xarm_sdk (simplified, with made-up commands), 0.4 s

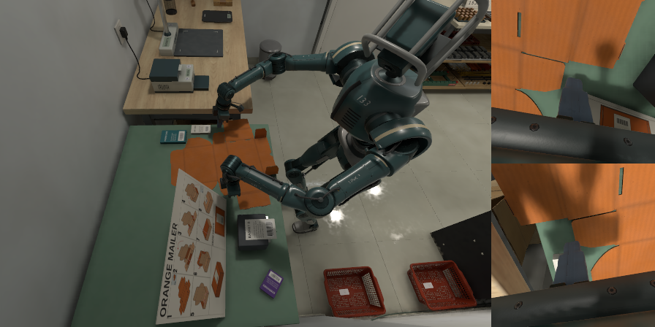R 613 -183 55, 19 3 -98, -13 99 1, 0. L 570 198 52, -1 0 -100, -11 99 0, 0. Base. Camera 595 600 901, -9 -54 -84, -99 9 5
right.set_servo_cartesian([613.3, -182.7, 54.8, 179.7, 10.8, -172.6])
right.set_gripper_position(0)
left.set_servo_cartesian([569.7, 197.5, 52.4, 179.9, -0.7, -173.5])
left.set_gripper_position(0)
base.move(0.0, 0.0, 0.0)

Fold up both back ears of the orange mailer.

right.set_servo_cartesian([615.7, -184.5, 51.6, 180.0, 11.3, -172.5])
left.set_servo_cartesian([572.0, 198.6, 50.4, 179.8, -0.2, -173.5])
left.set_gripper_position(11)
base.move(0.0, 0.1, 0.0)
